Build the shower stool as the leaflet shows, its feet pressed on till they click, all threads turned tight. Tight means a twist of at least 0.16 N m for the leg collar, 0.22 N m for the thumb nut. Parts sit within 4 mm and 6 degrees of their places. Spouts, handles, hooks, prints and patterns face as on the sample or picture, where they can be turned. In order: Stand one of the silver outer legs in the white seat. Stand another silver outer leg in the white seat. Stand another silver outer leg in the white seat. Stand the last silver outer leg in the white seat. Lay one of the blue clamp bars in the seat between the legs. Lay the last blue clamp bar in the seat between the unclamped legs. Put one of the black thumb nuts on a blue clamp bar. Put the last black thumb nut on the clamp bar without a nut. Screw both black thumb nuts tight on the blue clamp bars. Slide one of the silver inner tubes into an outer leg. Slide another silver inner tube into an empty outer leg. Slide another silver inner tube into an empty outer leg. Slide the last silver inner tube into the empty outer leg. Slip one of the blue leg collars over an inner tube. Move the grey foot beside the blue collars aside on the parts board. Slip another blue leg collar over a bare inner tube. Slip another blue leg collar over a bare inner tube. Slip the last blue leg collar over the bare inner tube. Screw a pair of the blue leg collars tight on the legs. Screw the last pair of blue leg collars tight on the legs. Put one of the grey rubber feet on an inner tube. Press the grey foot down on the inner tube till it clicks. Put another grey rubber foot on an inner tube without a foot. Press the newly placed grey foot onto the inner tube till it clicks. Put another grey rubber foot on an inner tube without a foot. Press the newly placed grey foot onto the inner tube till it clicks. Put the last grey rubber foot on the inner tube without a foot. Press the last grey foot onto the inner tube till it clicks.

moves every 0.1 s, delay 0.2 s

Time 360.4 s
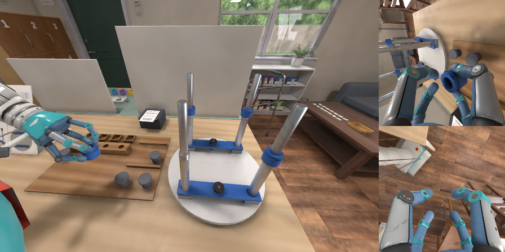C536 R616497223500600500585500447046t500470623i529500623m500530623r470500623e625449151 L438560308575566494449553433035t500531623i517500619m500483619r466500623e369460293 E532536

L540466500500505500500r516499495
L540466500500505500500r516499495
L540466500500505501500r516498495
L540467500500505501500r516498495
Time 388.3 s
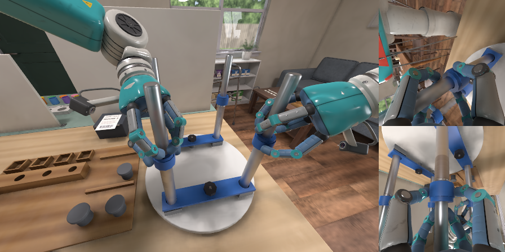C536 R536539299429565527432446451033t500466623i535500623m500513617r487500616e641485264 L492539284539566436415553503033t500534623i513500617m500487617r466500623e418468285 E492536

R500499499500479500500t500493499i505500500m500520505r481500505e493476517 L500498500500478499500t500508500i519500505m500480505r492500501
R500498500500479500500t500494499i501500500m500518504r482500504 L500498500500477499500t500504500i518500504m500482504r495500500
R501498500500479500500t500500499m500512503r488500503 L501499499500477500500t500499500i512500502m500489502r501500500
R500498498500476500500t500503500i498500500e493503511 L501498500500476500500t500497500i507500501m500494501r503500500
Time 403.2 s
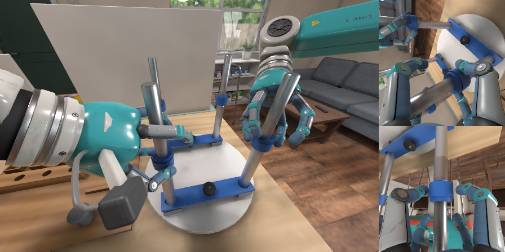C536 R538540294486566426561447442063t500461623i539500623m500538623r461500623e606489297 L491540288550566556522553418063t500538623i538500623m500462623r461500623e403474280 E492536

R500499499500490500500 L499498500
R500499499
L500498500501500500500
hold
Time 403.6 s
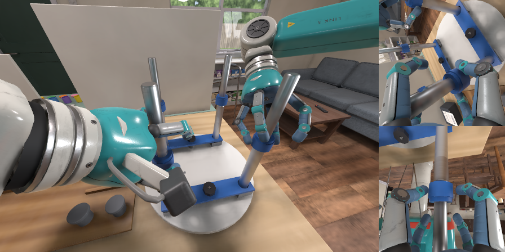C536 R539540294500566425571447454063t500461623i539500623m500538623r461500623e600489299 L491540288538566564537553424063t500538623i538500623m500462623r461500623e408479282 E492536

hold
R500499499500501500500t500508500i492500500m500491500r508500500 L500499499t500492500i492500500m500508500r508500500
R500498499500502500500t500502500i498500500m500498500r502500500 L500499499500501500500t500498500i498500500m500503500r503500500
R500498499500502500500t500506499i491500499m500491498r509500499 L500499499500502500500t500493498i490500498m500510498r510500498
R500499498500503499500t500510497i485500496m500486495r514500496 L500498499500504500500t500490497i484500496m500516495r517500495
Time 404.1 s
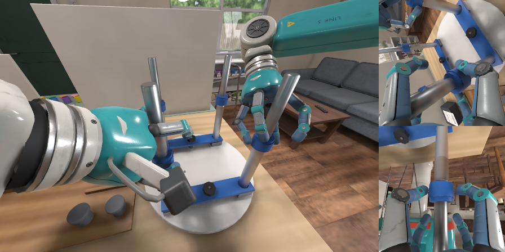C536 R539540295500566425571447454060t500463623i538500623m500537623r462500623e600489299 L491540288539566565537553424061t500537623i537500623m500463623r462500623e408480282 E492536

R500499498500512500500t500515496i480500494m500480493r520500494 L501498499500513500500t500486496i480500494m500520493r522500493e487485497
R500498499500521500500m500485495r515500495 L501498498501522500500
R500498498500525500500t500517495i478500493m500488496r512500496 L501497498501527501500t500484495i489500496m500511496r523500492
R499498498500526500500m500494499 L501497498501528501500m500505499e481472492
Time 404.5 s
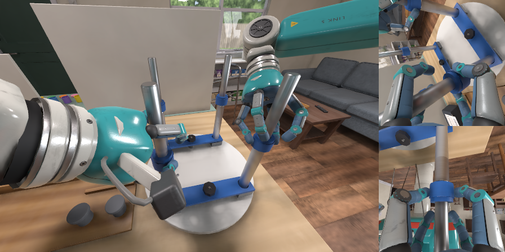C536 R538540294490566425564447445039t500467623i533500622m500519618r479500619e606489297 L491540288547566559526553419037t500532622i519500619m500481618r467500622e403474280 E492536

R499498498500526500500r503500500 L501497498501528500500i497500500
R499498498500527500500 L500497498501528500500m500500501r523500493
R499498498500527500500 L500498498501528500500
R499498498500526501500 L500498498500528501500
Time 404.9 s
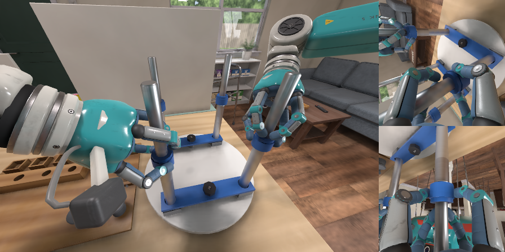C536 R537540295467566432543447427031t500467623i532500622m500512616r487500616e614489292 L492540287564566539497553415030t500531622i512500616m500488616r467500622e397466277 E492536

R499498498500526501500 L500498498500528501500
R499498498500527500500 L500498497500528500500
R499498498500527500500e522487480 L499498497500528500500
R499498498500526501500 L499498497500528501500e514492506
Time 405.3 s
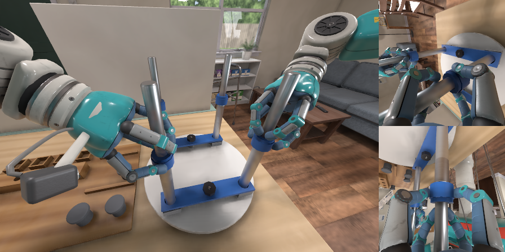C536 R536540296444566450512447416030t500467623i532500622m500511617r487500617e626487283 L492540286575566510463553424030t500531622i512500617m500488617r467500623e397458277 E492536

R499498499500526501500 L498498497500527501500
R499499499500526500500 L498498497500527501500
R499499499500527500500 L498498497500528500500
R499499500500526500500 L498498497500527500500
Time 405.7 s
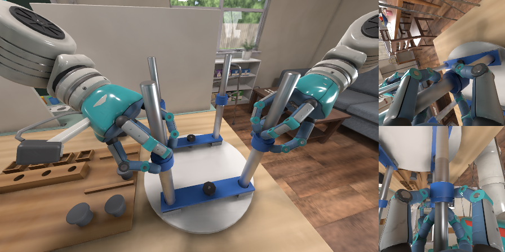C536 R536540297429566475480447418030t500467623i532500622m500511617r487500617e634482275 L492540285572566479436553445030t500531622i512500617m500488617r467500623e403455279 E492536

R499499500500524500500 L498498498500525500500
R499499500500522500500e507499491 L498498498500523501500
R499499499500522500500e508519484 L498499498500523501500
R499499499500523500500e507537478 L498499498500525501500
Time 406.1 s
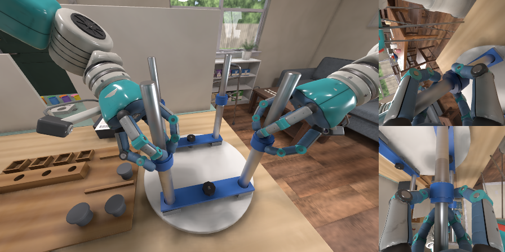C536 R536540297425566503451447431030t500468623i532500622m500511617r487500617e638476271 L491540284559565453420554474030t500531622i512500617m500488617r467500623e412457283 E492536

R499498500500520501500 L498498498500521500500
R500498501500512501500 L498498498500511500500t500486496r524499491
hold
hold
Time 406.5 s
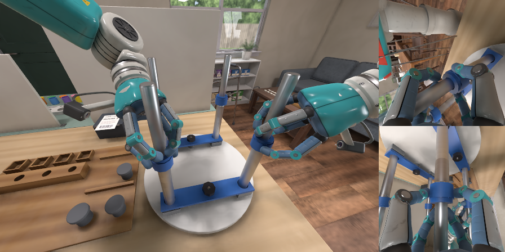C536 R536540298429566525432447449030t500468623i532500622m500511617r487500617e641487263 L491540283540566436416554502030t500531622i512500617m500488617r467500623e422460286 E492536

hold
Lr524499491
Rt500508498i489500497e500504498 L500498498500499501500t500493498r512499497
R500499500500499499500t500499500i499500500 Lt500500499r501500500
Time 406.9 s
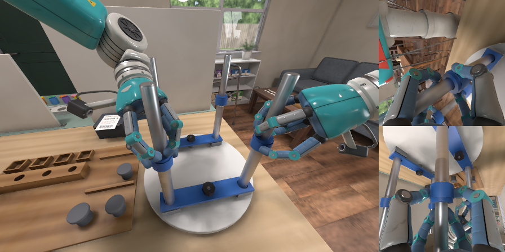C536 R536540298430565528431446452030t500468623i532500623m500511617r487500617e641488263 L490540283538566435416554505030t500530623i512500617m500488617r467500623e423460286 E492536

Rt500498500i501500500m500502500r498500500e501504498 L500499498500498500500t500501500i502500500m500498500r499500500
R501499499501498500500t500498500i502500500m500503501r497500501 Lt500502500i503500501m500497501r498500500
R501500498500493500500t500497500i503500500m500505501r495500501 L500499499499492500500t500503500i505500501m500495501r497500500
R500500498500484499500t500493500i507500500m500514503r486500503 L501499500499483500500t500508500i515500503m500485503r493500500
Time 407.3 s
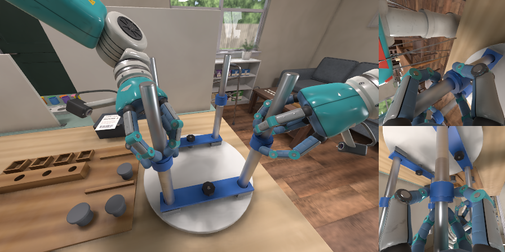C536 R536540298430566527431447451033t500465623i534500623m500512617r486500617e641490262 L491540283539566436416554504032t500533623i512500617m500487617r464500624e422460286 E492536

R499499499500478500500t500493500i506500500m500520505r482500504 L500499500500476500500t500508500i520500505m500481505r492500500
R500498500500476500500t500498500i502500500m500519505r482500504e493484516 L500499500500474500500t500504500i519500504m500482504r496500499
R501498499500476500500t500502500m500514503r487500503 L501498500500474500500t500499500i513500503m500488503r501500500
R500498497500475500500m500508501 L502498500500474500500t500498500i507500501m500493501r504500500
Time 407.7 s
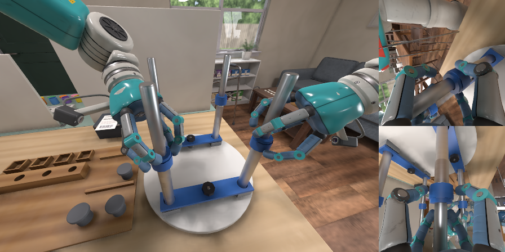C536 R536540298426566512442447438050t500460623i539500623m500523620r475500620e640482267 L491540284552565445417553485051t500539623i524500620m500475620r459500624e416458284 E492536

R499497497500474500500r496500501 L501498500500473500500t500499500i504500501m500496501
R499498497500473501500m500503500 L500499500500473500500
R500498498500473501500 L501499501500473500500
R501498498500474500500r499500500 L502499501500472500500i501500500m500499500
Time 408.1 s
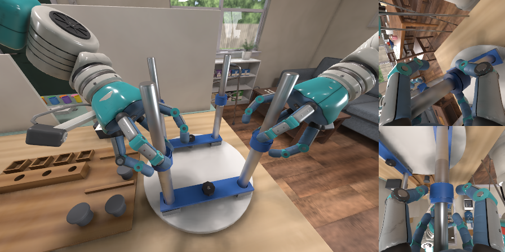C536 R536540297427566486468447422062t500461623i539500623m500537623r463500623e636484272 L492540285569566469429553454062t500539623i537500623m500463623r460500623e406455281 E492536

R500498498500474500500 L501498500501472500500m500499500
R500499498500474500500 L500498501501473499500
R501499498500474500500m500500501 L500498501500473499500
R501499499500474499500 L501499501500472500500
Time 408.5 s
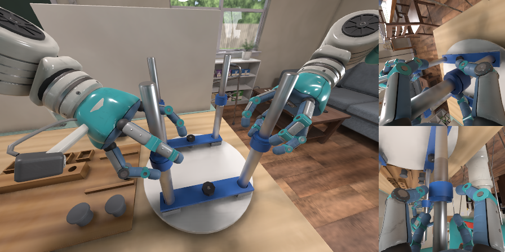C536 R536540296439565455505447416063t500461623i539500623m500538623r462500623e627489282 L492540286575566503456553427064t500539623i538500623m500462623r461500623e398457277 E492536

R501499499500474499500 L501499501500472500500e499518502
R501499498500474500500 L500499501500472500500
R501498499500475500500 L500499501500472500500
R501499499500475500500e473495519 L499499501500472500500e513527507
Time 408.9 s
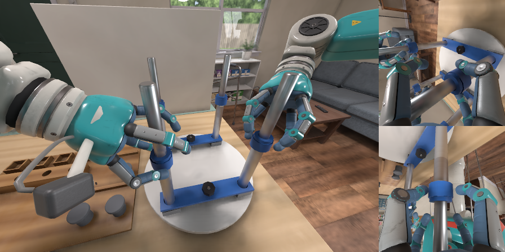C536 R537540295461566435536446424064t500461623i539500623m500539623r462500623e616492290 L492540287568566533489553416064t500539623i538500623m500462623r461500623e397465277 E492536

R501499499500474500500 L499498501501473499500
R501498499501474500500 L499499501500472499500e524529508
R501498498501477499500 L500499500500475500500
R501499498500487499500 L500498499500486501500
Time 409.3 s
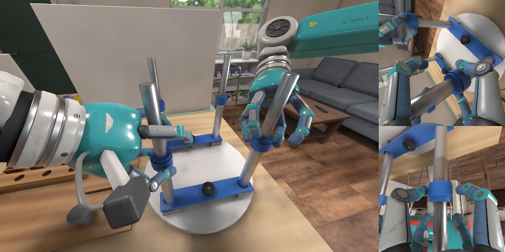C536 R538540295484565426560447440064t500461623i539500623m500539623r462500623e607490296 L491540288552566554519553417064t500539623i538500623m500462623r461500623e401473279 E492536

R501499499 Lr501500499
L500498499501499500500
hold
hold
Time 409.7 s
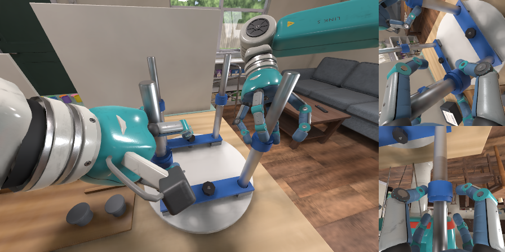C536 R539539294501566424571446454064t500461623i539500623m500539623r462500623e600490299 L490540288538566565537553424064t500539623i538500623m500462623r461500623e408480282 E492536

R499499499i494500500m500494500r506500500 L499499500500501500500t500494500i494500500m500506500r500500501
R498499499500501500500t500501500 L499499499500502500500r501500500
R499499499500502500500t500505499i494500499m500493498r507500499 L499499499500502500500t500495499i493500499m500507499r508500499
R500499499500504500500t500513497i487500496m500486495r514500496 L500499499500503500500t500490497i485500496m500515496r518500496
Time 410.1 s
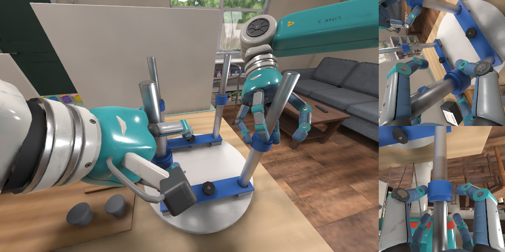C536 R538539294500566424571446454063t500461623i538500623m500538624r462500623e600490299 L490540288538566565537553424062t500538623i538500623m500462623r461500623e408480281 E492536

R500498499500512501500t500518495i479500493m500479492r521500492 L501498499500512500500t500485495i478500492m500521492r525500492e488486497
R499498499500521501500r518500494 L501498499501523500500m500518493r523500493
R500498499501525500500t500517495i479500493m500488496r512500496 L501497498501527500500t500485496i488500496m500512496r524500493e476473491
R499498499501526500500m500495499r505500499 L501497498501528500500i495500499m500505499
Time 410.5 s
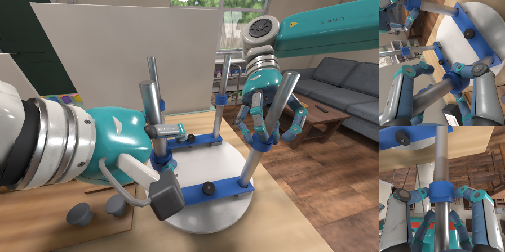C536 R538540294494565425566446448043t500466622i532500622m500523619r477500620e603490298 L490540288544566561530553421040t500531622i522500620m500477620r466500622e405477281 E492536

R499498499500526500500 L501497498501528500500i499500501m500502501
R500498499500526500500m500500501r500500501 L501497498501528501500t500486495r524500492
R500498499500526500500 L501498498500528501500
R500498499500526500500 L501498498500528500500
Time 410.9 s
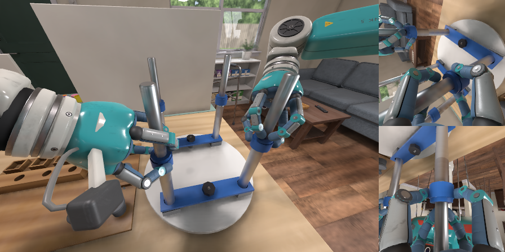C536 R537540295466566433542447427031t500467623i531500622m500512616r488500616e614490291 L491540287565566539497553415029t500530623i511500616m500488616r466500623e396467277 E492536

R499498499500526500500 L501498498500528500500
R499498499500526500500 L500498498501528500500
R500498499500526501500 L500498498501528501500
R500498499501525501500 L500498498500528501500e516493507
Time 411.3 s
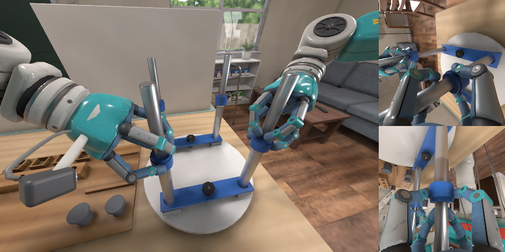C536 R536540295444566450511447416031t500467623i531500622m500512617r488500617e626488283 L492541286575566510464553424028t500530623i512500617m500488617r466500623e397458276 E492536

R500498499501525500500 L499498498500528501500
R499499500500526499500 L499498497500528500500
R500499500500526500500 L499498497500527500500
R500499500500526500500 L499498498500527500500
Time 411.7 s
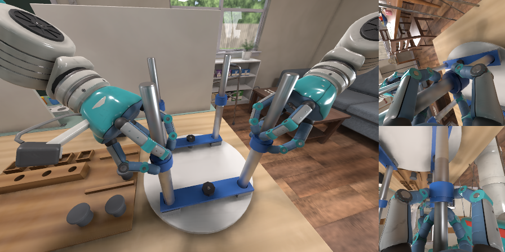C536 R535540296429566476479447418032t500467623i531500622m500512617r488500617e634484275 L491541285572566479436553445028t500530623i512500617m500488617r466500623e403455279 E492536

R500499500500525500500i480501494m500499500 L499498498500526501500
R500499500500523500500e506504489 L499498498500525501500
R500499499500523500500e507523482 L499498498500525500500
R500499499500525500500i480501494e507540475 L498498497500526500500
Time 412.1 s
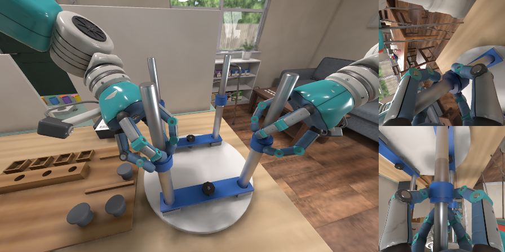C536 R535540297425566503450447431031t500468623i531500622m500512617r488500617e638479270 L491541284559566452419553474028t500530623i512500617m500488617r466500623e412457283 E492536

R500499500500519500500i480501494 L498498498500519500500
R500498501500510500500i480501493 L499498498
R500499500500503500500i480501493
Ri480501493
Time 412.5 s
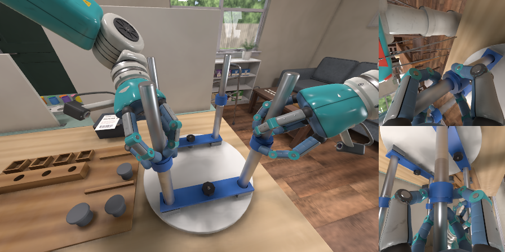C536 R535540298429566526432447450031t500467623i531500622m500512617r488500617e640490262 L490540283539566435416553503028t500530623i512500617m500488617r466500623e422460286 E492536

Ri480502493 L499498498500500501500
Ri480502493
Rt500513496i484501495 Lt500490497m500499500r519500494
Rt500505499i494501499 Lt500496499r508500498
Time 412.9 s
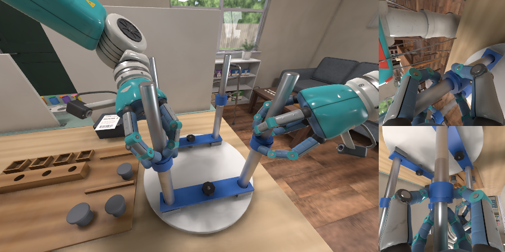C536 R535540298430566528431446452031t500467623i531500622m500512617r488500617e641491261 L490540283538566435416553504028t500530623i512500617m500488617r466500623e423460286 E492536

R500499500501499500500t500499500i501500500m500501500r499500500 L499499498500499500500t500501500i501500500r499500500
R500499500500498500500t500498500i502500500m500502500r498500500 L499499498500498500500t500502500i502500500m500498500r498500500
R500499499500497499500t500497500i502500500m500504501r496500501 L499499499500496500500t500503500i504500501m500497501r498500500
R500500498500489499500t500497500i503500500m500505501r495500501 L500499499500488501500t500504500i505500501m500496501r497500500
R500500498500480500500t500493500i508500500m500518504r482500504e496469519 L501499500500479501500t500508500i518500504m500482504r493500500
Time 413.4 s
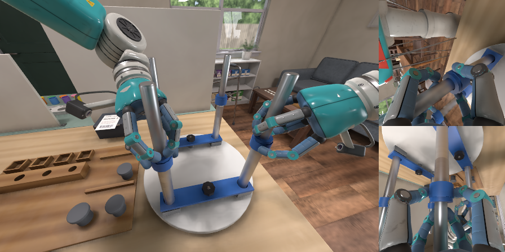C536 R535540298429565527432446451033t500465623i533500623m500512617r487500617e641491262 L490540283539566435416554504031t500532623i513500617m500487617r463500623e422460286 E492536

R500498499500476500500t500493500i509500500m500520505r481500505 L500499500500475500500t500505500i520500505m500480505r492500500
R500497500500477500500t500496500i504500500m500518504r482500504 L500499500500475499500i518500504m500481504r496500500
R500498499500477500500t500502500i499500500m500512502r489500502 L501498500500474499500i511500502m500488502r501500500
R500498497500475500500i498500500m500507501r494500501 L502498500500473500500i506500501m500493501r505500500
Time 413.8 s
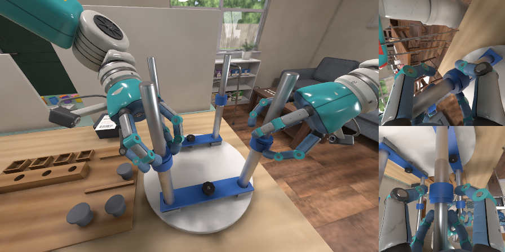C536 R535540298426566509445447436054t500459623i539500623m500526620r473500621e639481268 L491540284554566447417553482051t500538623i526500621m500474621r457500623e414458284 E492536

R500498497500473501500t500503500m500504501 L501498500500473500500
R499498497500473501500r498500500 L500498500500473500500i502500501
R500498498500473501500 L501499500500473499500
R500497498500474500500r499500500 L502499501500473499500i501500500
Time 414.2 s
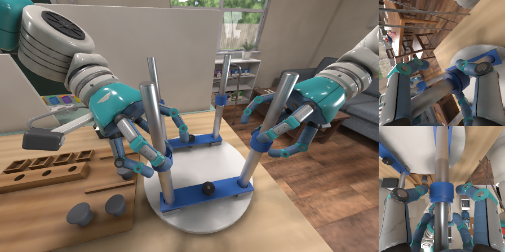C536 R535540297428566479475447419064t500461623i539500623m500538623r463500623e634484275 L491540285571566476433553448063t500539623i537500623m500462623r460500623e403455279 E492536

R500498498500474500500 L501499501500472500500
R501499499500474500500 L500498501500472500500
R501499499500474500500 L500498501500473500500
R501499499500474499500 L500499501500473500500
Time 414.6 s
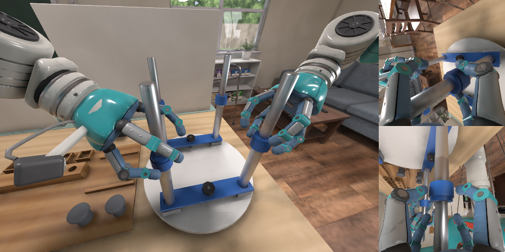C536 R536540296439565456504447416064t500461623i539500623m500539623r462500623e628487281 L492540286575566502456553428063t500539623i538500623m500462623r460500623e398456277 E492536

R501499498500474499500 L500499501500472500500
R501499498501475500500 L500499501501472499500e504525504
R501498499501475500500e473496519 L500498501501472499500
R501499499500474500500 L501498501500472500500
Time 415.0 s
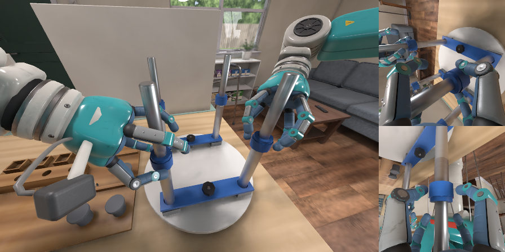C536 R537540295460565436536446424064t500461623i539500623m500539623r462500623e617490290 L491540287568566531488553416064t500539623i539500623m500462623r461500623e396464277 E492536

R501498499500474500500 L500499501500472500500
R501499499500474499500 L499500501500472500500e525528509
R501499500500481499500 L499499500500479500500
R500499499500492500500 L499498500
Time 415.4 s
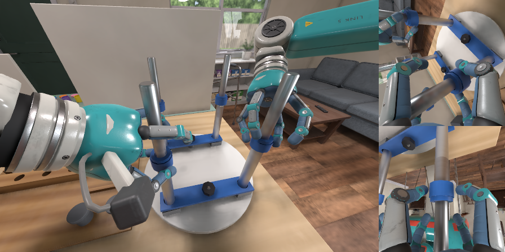C536 R538540294491566425565447445064t500461623i539500623m500539623r462500623e602489298 L491540288547566559527553419064t500539623i539500623m500462623r461500623e405478281 E492536

hold
hold
Rt500501500m500499500r501500500 Li499500500r501500500
Rt500509500i491500500m500491500r509500500 Lt500491500i491500500m500509500r510500500
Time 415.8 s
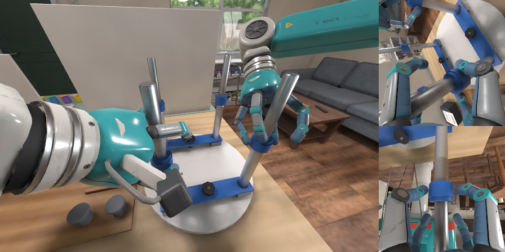C536 R538540294500566424571447454064t500461623i539500623m500539623r462500623e600489299 L490540288539566565537553424064t500539623i539500623m500462623r461500623e407480281 E492536

R500498499500501500500t500503500i497500500m500497500r503500500 L499499499500501500500t500498500i497500500m500503500r504500500
R500498499500502500500t500507498i490500498m500490498r510500498 Lt500493499i490500498m500510498r511500498
R500499498500503500500t500511496i485500495m500485495r515500495 L500498499501503500500t500490497i485500495m500515495r517500494
R500499498501512500500t500515495i480500493m500481493r519500493 L501498499501513500500t500486495i481500493m500519493r521500492
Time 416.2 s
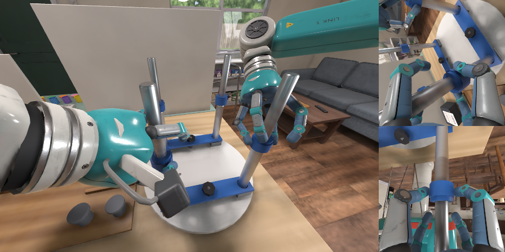C536 R538540294499565424570447453056t500464624i535500623m500534623r466500623e600489299 L490540288539566564536553423055t500535623i534500623m500466623r464500624e407480281 E492536

R500498499501521500500t500513496i482500494m500486495r514500495 L501498499501523500500i486500495m500514495r519500493
R500498499500525500500t500516496i479500494m500489497r510500497 L501497498501527501500t500484495i489500497m500511497r522500493e477472492
R499498499500526500500t500516495m500495499 L501497498501528501500i494500499m500505499
R499498499500526500500r503500500 L501497498500528500500i497500500m500503500e488471492
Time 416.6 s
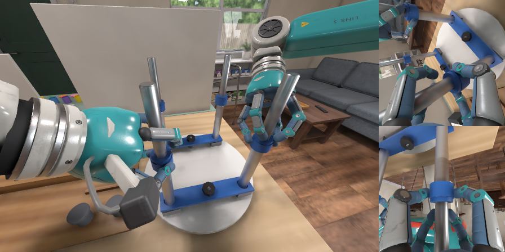C536 R537540294484566427559447439035t500467622i532500622m500516617r484500617e605489297 L490541288553566554519553417035t500532622i516500617m500484617r467500622e401476279 E492536

R499498499500526500500i479500493 L500497498500528500500r523500492
R500498499500526501500 L500498498501529501500
R499498499500526501500 L500498498501529501500
R499498499500526500500 L499497498500528500500
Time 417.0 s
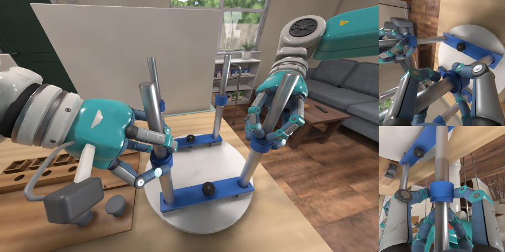C536 R536540295457566438531447421031t500468623i532500622m500512616r488500617e617489290 L491541287570566529484553417030t500532622i512500617m500488616r467500623e395465276 E492536

R499498499500526500500 L499498498500527500500
R499498499500526500500 L499498497500528501500
R499498499500526500500 L499498497500528501500
R499499499500526500500 L498498497500528501500e516497507
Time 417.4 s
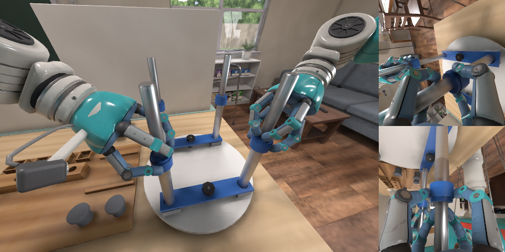C536 R535540296437566459499447415031t500468623i532500622m500512616r488500617e628487281 L491541286576565498452553430030t500531622i512500617m500488616r467500623e397457277 E492536

R500499500500526500500e514483486 L498498497500527500500
R500499500501526500500 L498498497500527500500
R500499500501526499500 L498498497500527501500
R501499500500524500500e506490492 L498498498500525501500
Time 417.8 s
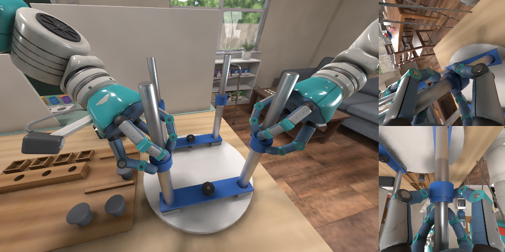C536 R535540297426566490464447423031t500468623i531500622m500512616r488500617e636479273 L491541285567565465426554459029t500531622i512500617m500488616r467500623e407456281 E492536

R500499500500521500500e506504490 L498498498500523501500
R500499500500521500500e507518485 L498498498500523501500
R500499499500523500500e507533479 L498498498500524501500
R500499501500521500500e505539478 L498498498500521500500
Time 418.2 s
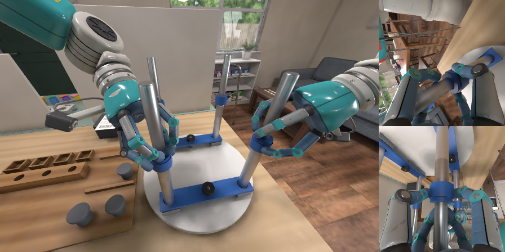C536 R535540297426566514441447439031t500468623i531500622m500512616r488500617e639480268 L490541284550566444416553488029t500531622i512500617m500488616r467500623e417458284 E492536

R501499501500513500500 L499498498500512500500
L499498498
hold
hold
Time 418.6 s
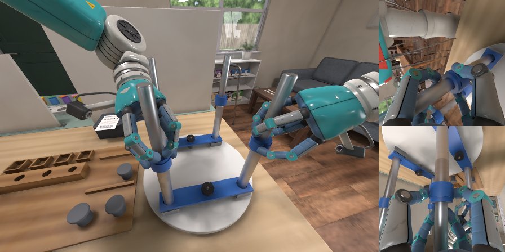C536 R535540298430566528431447452031t500468623i531500623m500512616r488500617e640490263 L490541284538566435416554505029t500531622i512500617m500488616r467500623e422460286 E492536

hold
R501499500501499500500t500512497i484500495 L499498498500499501500t500489497r518500495
Rt500504499i494500499e501502498 L499498498500498501500t500496499r506500499
R501499500500498500500t500499500i501500500m500501500r499500500e500503498 Lt500501500i501500500m500499500r499500500
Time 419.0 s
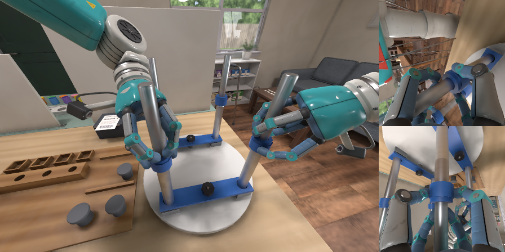C536 R535540298430566528431447452031t500468623i532500623m500512616r488500617e640491262 L490541283538566435416554505029t500531622i512500617m500488616r467500623e423460286 E492536

R500499500500496499500t500498500i502500500m500502500r498500500 L499499498499496500500t500502500i502500501m500498501r498500500
R500500499500488499500t500497500i503500500m500504501r496500501 L500499499499487500500t500503500i504500501m500496501r498500500
R500500499500479499500t500496500i504500500m500505501r495500501 L500500499500477500500t500504500i505500501m500495501r497500500
R500499499500476500500t500493500i507500500m500517505r482500505 L500499499500473500500t500508500i518500504m500482504r493500499
